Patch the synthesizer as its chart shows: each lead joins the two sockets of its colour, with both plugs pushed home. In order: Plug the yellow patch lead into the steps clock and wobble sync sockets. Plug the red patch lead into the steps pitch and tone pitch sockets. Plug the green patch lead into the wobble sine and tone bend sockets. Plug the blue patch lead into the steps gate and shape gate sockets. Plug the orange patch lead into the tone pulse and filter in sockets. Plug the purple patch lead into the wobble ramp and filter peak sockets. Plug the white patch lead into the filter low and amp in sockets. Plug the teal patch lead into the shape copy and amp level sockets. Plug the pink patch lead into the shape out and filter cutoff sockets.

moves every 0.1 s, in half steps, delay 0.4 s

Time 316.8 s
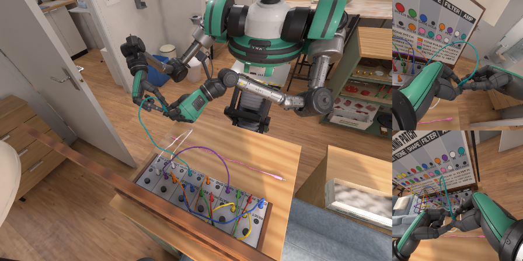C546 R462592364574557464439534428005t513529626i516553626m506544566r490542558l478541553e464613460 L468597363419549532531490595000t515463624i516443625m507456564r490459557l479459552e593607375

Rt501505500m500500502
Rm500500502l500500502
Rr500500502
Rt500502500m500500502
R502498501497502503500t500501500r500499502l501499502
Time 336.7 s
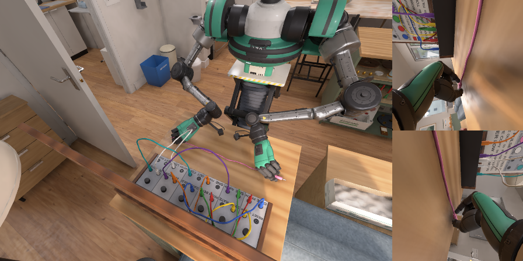C546 R462656383430564531454492412005t512532624i515562625m506544574r490540566l478539560e470621465 L562656332566564460546508589006t512468624i515437626m506457574r491460566l479461560e623601368

Rt503503499i501496498 Lt503497499i501506498
Rt503508498i501492497m500500498r500500499l500500499 Lt503493497i502510496m500500499l500500499
Rt503512496i502487495m500500497r500500497l501500497 Lt503489496i502514495m500500497r500500497l500500497
Rt504513496i503486495 Lt503487495i503516494
Rt503513496i502485495m500500497r500500497 Lt503488496m500500497
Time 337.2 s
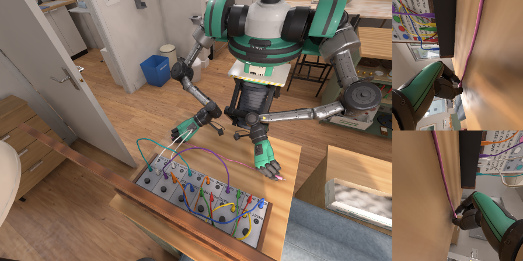C546 R462656383429564531454491412000t512536625i516558627m506544574r490540566l478539560e470621465 L562656332566564460546508589000t513464625i516442627m506457574r491460566l479461560e623601368

Rm500500497r500500497l501501497 Lm500500497r500500497l501499498
Rm500500497 Lt503489497m500500497l501499498
Rm500500497r500500497
Rm500500497r500500497l500500498 Lm500500497r499500497l500500498
L502506501
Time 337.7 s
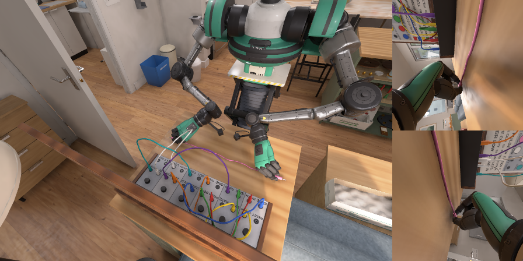C546 R462656383429564531454491412000t513538624i516558626m506544571r490540562l479539557e470620465 L562656332566564460546509589000t513462624i516442626m506457571r491460563l479461557e623601368

R499502502m500500497r500501498l500500498 L502502501
R499496502 L502496501m500500497r500499498l500499498
R499490502 L502490501
R500484500t503511497i502488496m500501497r499501499l500501499e493492497 L502484501t502490497i502512496m500500497l500499498
R503480499498500495500t502507498i501492498m500501498e492492499 L499482502502500505500t501493498i501508498m500499498r500499499
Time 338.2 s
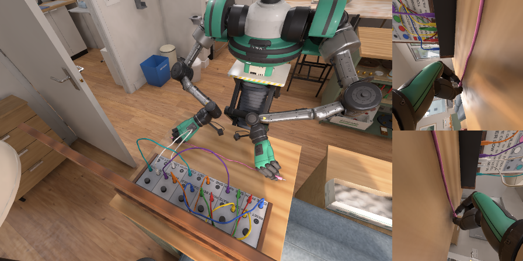C546 R462656383429564531454491412000t513538624i516557626m506544567r491540558l479540553e470621465 L562656332566564460546508589000t513462624i516443626m506456567r490460559l479460554e623601368

R504480500494502489500t502506498i501494498m500500499r499502500l500501500e492494503 L497480503504500510500t501494498i501507498m500499500r500498500
R504478500490502483500m500499502r500501501l500500501 L495476502506500518500m500500502l500500501
R503474497487502479500 L496474500510500524500t501494498r500499501
R502472496485502474500t501507498m500500502r500500501l500500501 L496472500513498527500i500507498r500500502
R499470497482502471500 L498470499515498532500
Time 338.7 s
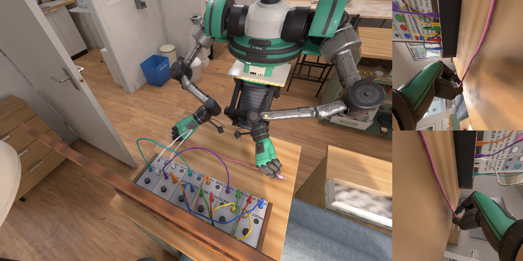C546 R462652382431566530453492412000t513537625i516557626m506545563r490541557l479541552e469619465 L562653332564566461546508589000t514463624i517443626m506456563r490459557l478459551e624600368

R494468498481502468500 L494468498514498534500
R491466496481500468500 L491466496514498534500
R489466495481500468500 L488466493516498535500
R488468493481502468500 L486466492516498535500e533480503
R489470491481502468500 L482466492513498536500e529480503
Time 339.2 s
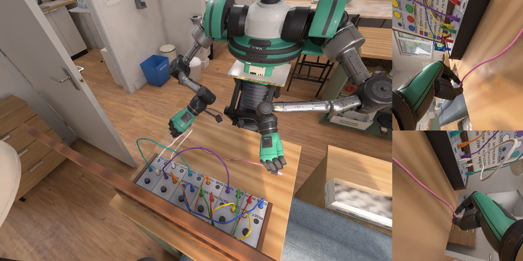C546 R463645381452586519449490414000t513536624i516557626m506545566r490542558l478541553e466618471 L560645332543585471542510590000t514464624i516443626m506456565r490458559l478459553e635596368

R487468490481502468500 L479468493513500536500
R487470490481502468500 L479470493514500534500
R487472490481502468500 L476472495514498534500t501493498m500500501l501501501
R488474488481502466500 L474472496516498535500
R490474487484502465500 L472474495519498534500
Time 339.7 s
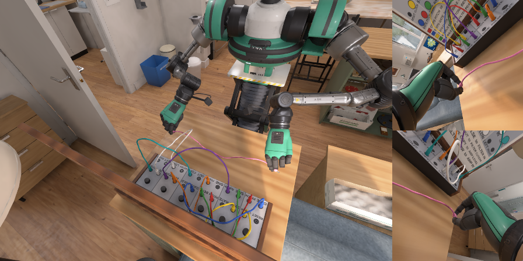C546 R461636378480598502446490417000t513536624i516557626m506545566r490542558l478541553e463616478 L554637331513598484538510592000t514464624i516443626m506456565r490458559l478459553e643592369

R493476486488502467500 L470474494522498531500
R492478484490502466500 L468476493523498529500
R492480482493504465500 L466478494525496528500
R497480481494504463500e501500481 L464480498526496526500
R501482481496506464500 L461482499526494526500
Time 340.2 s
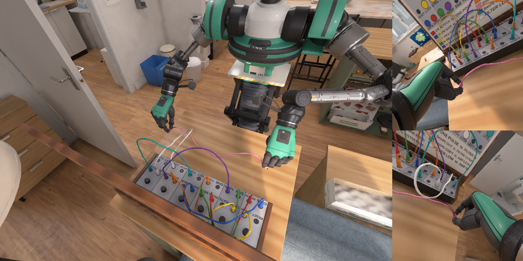C546 R460630375508599487442494419000t513536624i516557626m506545566r490542558l478541553e463616481 L546630331485599498534507594000t514464624i516443626m506456566r490458559l479460553e646591371

R505484478496508464500 L458484502529494525500
R512486477496508464500 L455484505529494525500e477508493
R517486475496508464500 L451486508527492524500
R524488473496510464500 L445488512525490523500
R532488470495510465500 L439488518526488526500
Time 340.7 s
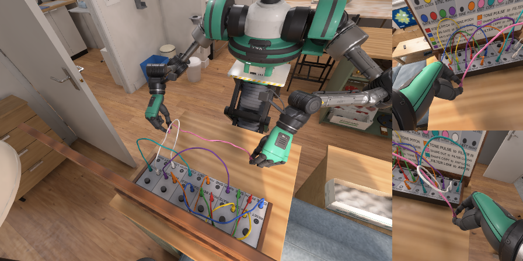C546 R460624370540590480439509421000t513536624i516557626m506545566r490542558l478541553e463616476 L535624331461590521530491595000t514464624i516443626m506456566r490458559l479460553e643593370

R547488465494510467500 L429490525524488525500
R558490464493512469500 L423492529522488524500
R555494466493510475500 L432494528518490520500t500494498
R543496474494506482500 L451496523509494515500t500492498i502508497
R522498488498504490500 L475496513503496508500t500494498i501507497m500500499r500500499
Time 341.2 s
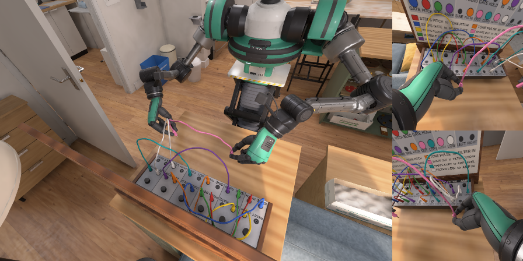C546 R469620360567568470439528426000t513536624i516557626m506545566r490542558l478541553e469621467 L517620336438568538526472593000t514464624i516443626m506456566r490458559l479460553e633599369

R508498497 L491498505
Lt501493498i501506498
Lm500500501
hold
hold
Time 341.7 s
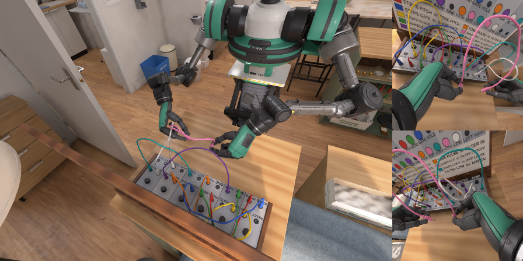C546 R479619355574557464439534428000t513536624i516557626m506545566r490542558l478541553e475624464 L505619340428557540524467591000t513464624i516444626m506456566r490458559l479460553e625603369

L502500501
hold
hold
hold
R498500490498494506500 L492498492496508498500
R494500478495486511500 L483498482490514498500
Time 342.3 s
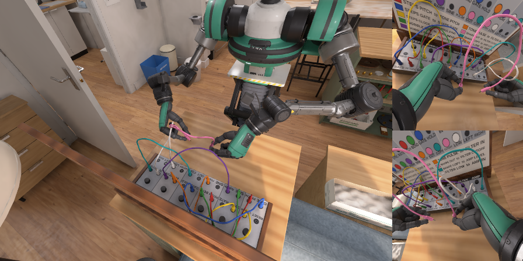C546 R479619355574557464439534428000t513536624i516557626m506545566r490542558l478541553e475624464 L505619340428557540524467591000t513464624i517443626m506456567r490458558l479460553e625603369

R492498466492480514500 L476498475484520496500
R491498459491476518500 L471498471481524494500e463476485
R488502456490474520500t502508498i501492498r500500501 L470500468477526493500t502492498i501508498m500500499
R488506456488474519500t502509497i501491497r499500500 L471506466477526493500t502491497i501509497l500499499
R490512457488476519500t503510497i502489496m500500499r500500499l500500499 L473512467479526493500t502490497i501511496m500499498r499499499
R489516459489476521500t503512497i502488496m500500498r500501498 L473514467478526495500t502489497i501512496m500499498r499499498l500499498
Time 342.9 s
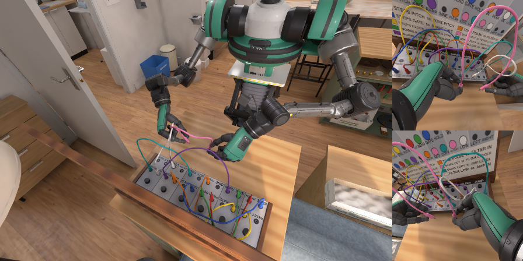C546 R478619350573561469444527422000t513536624i516557626m506545566r490542558l478541553e473621460 L502619338433561543532472590000t513464624i517443626m506456567r490458558l479460553e621601368

R486522462489474521500t502513496i502487495l500501498 L477522467476526495500t503488496i502513495m500499498
R484526465490476520500t502514495i502486495m500500498r500501498 L480530470479526493500t503487496i502514495m500500498
R489538478492484514500 L487542479484518496500r500500499
R496544490495490507500 L495548491490508498500
R499540497 L501542498
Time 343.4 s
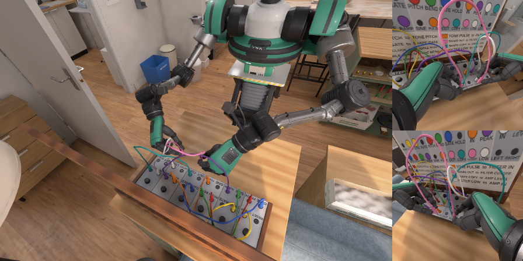C546 R474622338566572481464508407000t514537625i516556626m506545564r490542557l478541552e472612446 L494622328450575544556489582000t513464624i516444626m506455565r490457557l478459552e606596365

R502528501499500502500 L500528500t503489497i502511496
R501516503 L499514502500500500500t502493498i501507497
Lt502494498i501506498m500500501r500500501l500500501
Rt503510497i502490496 Lm500501502
Rt502507499i501493498r500500501 Lr500501502l500501502
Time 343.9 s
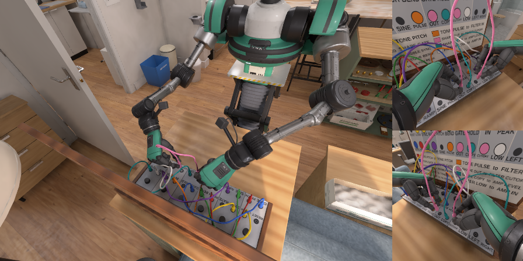C546 R472631334562577485475501403000t514537624i516556626m506545563r490543556l478542551e474611443 L492633324458580542565494576000t513464624i516444626m507455563r490457556l478459551e601597367

Rm500500501l501499501 Lm500501502
Rm500499502r500499502l501499502
hold
hold
R502500501 L500500500497500501500
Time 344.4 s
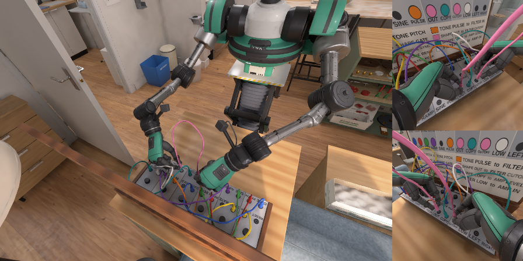C546 R472633334561577484474501403000t514536625i516556626m506545563r490543556l478542551e474612444 L492634324458580542565494576000t514464624i516444626m507456565r490458557l478459552e600598367

R503504499502500501500 L503502499494500500500
R503506499 L503504499494500500500
R502506501 L500506500
R500508500 L499508502
R500508500t502510497i502490497m500500501r500500501 L499506502
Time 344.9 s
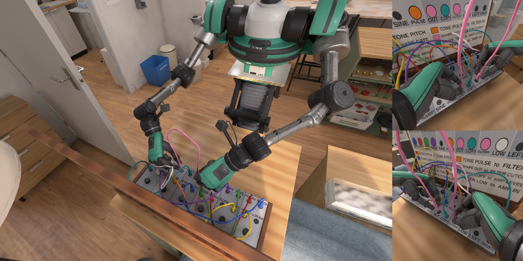C546 R472633334561577484474501403000t514536625i516557626m506544565r490542558l478541553e474612444 L492634324457581541565495576000t514464624i516444626m507456566r490458558l478460553e601598367

R499506502t502511497i502489497r499500500 L500504500
R499508502t502512496i502488496m500501499r500501499l500500499 L500506500
Rt502513496i502487496r500501498l500501499
Rt502515495i502485495 Li501508498
Rt502516495m500500499l500501499 Lt500492498i501509497
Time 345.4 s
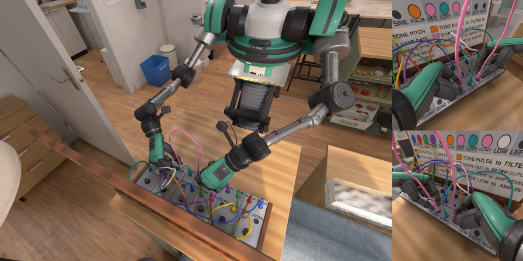C546 R472635334561578485474501403000t514536625i516557626m507544565r490542559l478541553e475612443 L493636324458582539565497576000t514464624i516444626m507456566r490458558l478460553e601599368

Ri502485494r500500499 Lt501491498i502510497m500499499r500499499l501499499
Lt501489497i502511496m500499498
Ri503485494 Lt501488496r500499498l500499498
Lt501487496i502512496m500500498
Lt501486495i502512495
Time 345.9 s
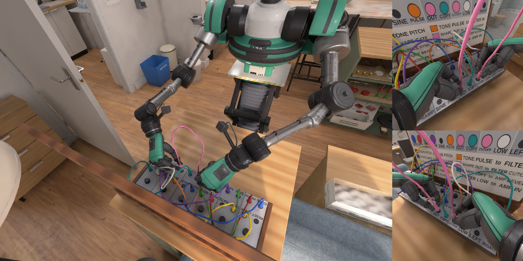C546 R472635334561578485474501403000t514537625i516556626m507545564r490543557l478542552e475612443 L493637324457582539565497576000t514465624i516444626m507456566r490458558l478460553e601599368

R502502501 Lm500500499
R502494501
R500492500
Rt502514495i501487495
R500496500t502510497i500490497 L500502500
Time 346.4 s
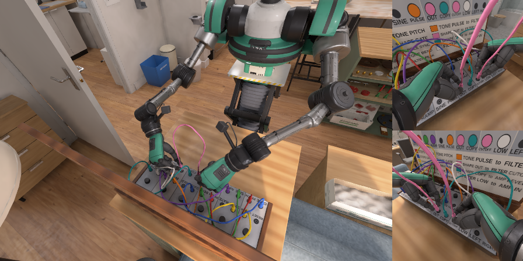C546 R472635334561578485474501403000t514537625i518556626m507545563r490543556l478542551e475612443 L493637324457582539565497576000t513464624i517445626m507455563r490457556l478458551e601599368

Rt502509498i500492498m500499501r500500501l501499501
Rm500499502
Ri501491497r500499502l501499502
Rt502510497i501490497m500500502
hold
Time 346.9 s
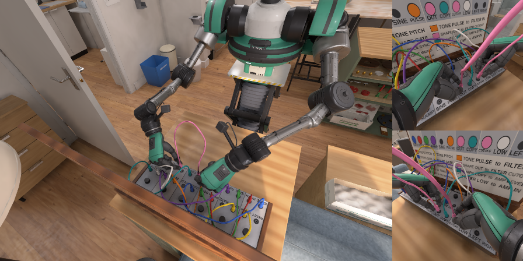C546 R472634334561578485474502403000t513537625i517556626m507545563r490543556l478542551e474612443 L493637324458582539565497576000t513464624i517445625m507455563r490457556l478458551e601599368

hold
hold
R498500499502500501500
R496502498506500502500
R498504499
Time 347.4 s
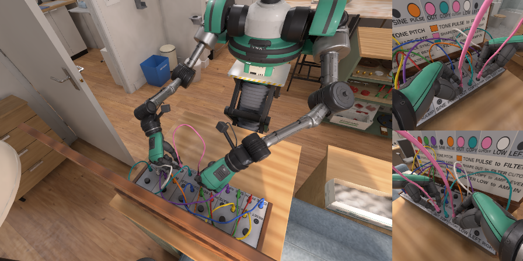C546 R472634334561578485474502403000t513537625i516557627m507544566r490542558l479541553e474612443 L493637324457582539565497576000t513464624i517445625m507455563r490457556l478458551e601599368

R500506500
R500508500
R500508500
R500508500
Rt502511497i502489496 Lt502487496r500499499
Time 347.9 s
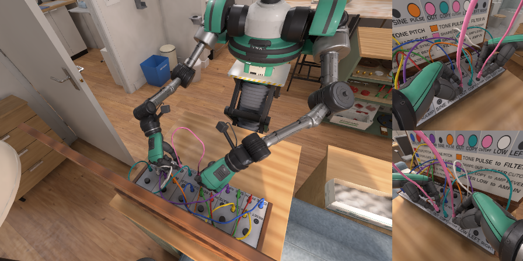C546 R472634334560579487474504403000t513537625i516556627m507544566r490542559l479541553e474611443 L493637324457582539565497576000t513464624i517445625m507455563r490457556l478458551e601599368

Rt502512497i502487496m500500499r500500499
Rt502514496i502486495r500501498l500501499
Rt503515495i503485495m500500498
Rt503517494i503484494l500501498
Ri503483494
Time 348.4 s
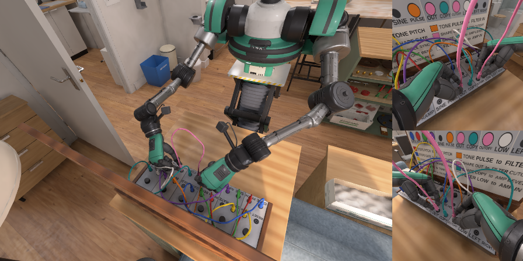C546 R472635334560579487474503403000t513537625i516556626m507544566r490542559l479541553e474611443 L493637324457582539565497576000t513464624i517445625m507455563r490457556l478458551e601599368

Rm500500499r500500499
hold
hold
L500506500
L500508500
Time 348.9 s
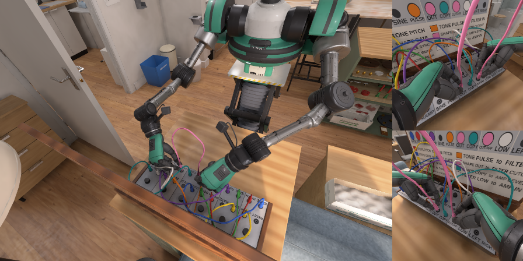C546 R472636334560579487474503403000t514537625i517556627m507545563r490543557l478542551e474611443 L493637324457582539565497576000t514464624i517445625m507455563r490457556l478458551e601599368

L498510499
L497512501
L500514500
L500512500
hold
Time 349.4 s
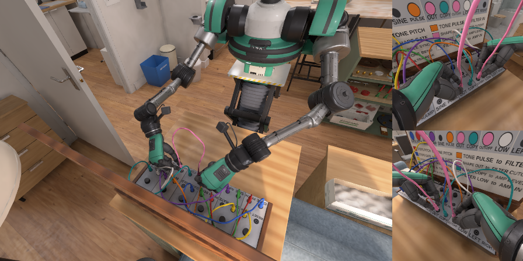C546 R472635334560579487474503403000t513537625i517556627m507545563r490543556l478542551e474611443 L493637324457582539565497576000t514464624i517445625m507455563r490457556l478458551e601599368

hold
hold
hold
hold
L503504499503500508500t502488496i501511496r500501500
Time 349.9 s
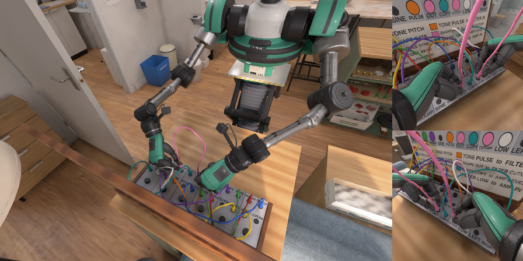C546 R472635334560579487474503403000t513537625i517556627m507545563r490543556l478542551e474611443 L493638324457582539565498576000t514464624i517445625m507455563r490457556l478458551e601599368

L504498500507500514500t501494498i500505498m500500503r500500503l500500502
L504494500506500511500t501501500i499497500m500501508r500504506l501502506
L500488500t501504500i499495500m500501507r500502509l501502505
L497484501t502504500i500495500m499501506
R499502502 L497486503m499500504r500500504l500500502
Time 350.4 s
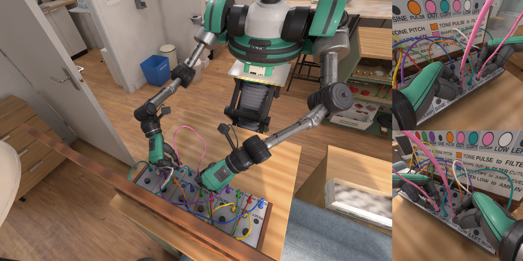C546 R472636334560579487474503403000t513537625i517556627m507545563r490543556l478542551e474611443 L493638324454579540565499576000t514464624i516445625m507455563r490457556l478458551e601600368

L497490501i500498500m500500503r500500502
L500496500m500500503l500500502
hold
hold
Ll501500501
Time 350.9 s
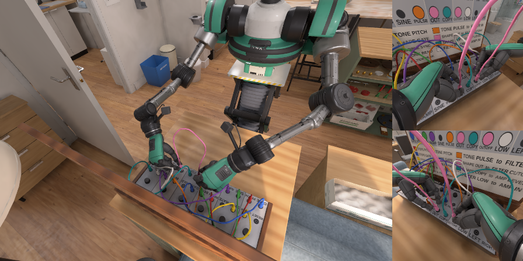C546 R472636334560579487474504403000t513537625i517556627m507545563r490543556l478542551e474611443 L492635324452577542565499576005t515468624i516439625m506456572r490460565l478460557e603601369

hold
Lt499496500i500505500
L502500501
L504500500i500505500
Lt500496500i500505500
L500502500i501505500
L499504502t501496500
